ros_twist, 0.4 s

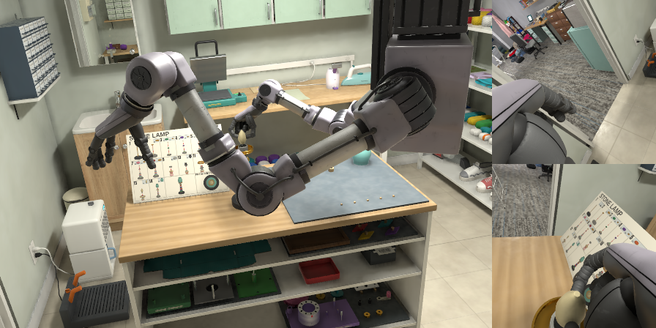R 635 -357 284, -1 37 -93, 99 -10 -5, 15, tips 15 25 108, 23 66 109, 5 44 69, -11 40 61, -27 38 55. L 593 424 535, 0 0 -100, -100 0 0, 96, tips 15 12 123, 26 -105 124, 5 -106 125, -16 -106 122, -40 -102 103. Base. Camera 27 1156 901, 34 -85 -41, -94 -34 -8

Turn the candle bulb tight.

right_twist: {linear: {x: -0.001, y: -0.002, z: 0.001}, angular: {x: 0.00, y: -0.01, z: -2.01}}
right_gripper: {position: 0.000}
right_thumb: {thumb_x: 0.000, thumb_y: 0.000, thumb_z: 0.000}
right_index: {index_x: 0.000, index_y: -0.002, index_z: -0.001}
right_middle: {middle_x: 0.000, middle_y: 0.000, middle_z: -0.008}
right_ring: {ring_x: 0.000, ring_y: 0.003, ring_z: -0.008}
right_little: {little_x: 0.000, little_y: 0.003, little_z: -0.005}
left_twist: {linear: {x: 0.000, y: 0.000, z: 0.000}, angular: {x: 0.00, y: 0.00, z: 0.00}}
left_gripper: {position: 0.096}
left_thumb: {thumb_x: 0.000, thumb_y: 0.000, thumb_z: 0.000}
left_index: {index_x: 0.000, index_y: 0.000, index_z: 0.000}
left_middle: {middle_x: 0.000, middle_y: 0.000, middle_z: 0.000}
left_ring: {ring_x: 0.000, ring_y: 0.000, ring_z: 0.000}
left_little: {little_x: 0.000, little_y: 0.000, little_z: 0.000}
cmd_vel: {linear: {x: 0.000, y: 0.000}, angular: {z: 0.000}}
